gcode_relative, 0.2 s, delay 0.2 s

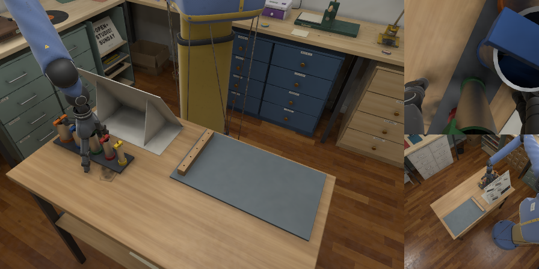R 476 -646 25, 0 -1 -100, -93 36 -1, 152, tips 0 -92 176, 15 90 178, -15 90 178. Base. Camera 1317 -474 853, -68 22 -70, 28 96 3

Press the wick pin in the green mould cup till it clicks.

G91 G1 X-1.1 Y0.2 Z-3.3
